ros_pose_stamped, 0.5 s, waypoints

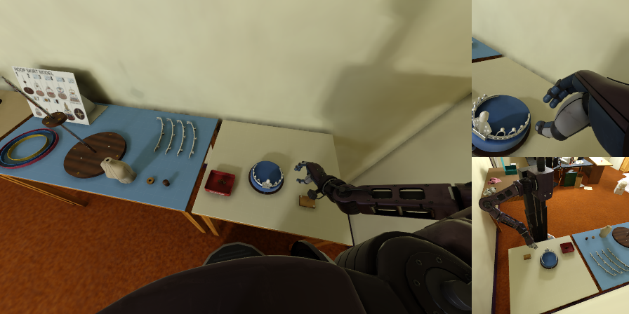R 366 -302 201, 33 27 -90, 93 -24 28, 29, tips 12 19 104, 20 60 105, 5 60 106, -8 34 55, -18 33 50. Base. Head -10 56. Camera 120 -16 753, 55 -9 -83, -17 -99 0
pose: {position: {x: 0.3658, y: -0.3018, z: 0.2006}, orientation: {x: 0.754, y: 0.618, z: 0.220, w: 0.002}}
gripper: {position: 0.0286}
thumb: {thumb_x: 0.0119, thumb_y: 0.0188, thumb_z: 0.1041}
index: {index_x: 0.0198, index_y: 0.0597, index_z: 0.1052}
middle: {middle_x: 0.0053, middle_y: 0.0602, middle_z: 0.1058}
ring: {ring_x: -0.0085, ring_y: 0.0340, ring_z: 0.0552}
little: {little_x: -0.0181, little_y: 0.0327, little_z: 0.0500}
base: {forward: 0.0000, left: 0.0000, turn_left: 0.000}
head: {pan: -0.173, tilt: 0.976}

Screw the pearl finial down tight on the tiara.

finished: true
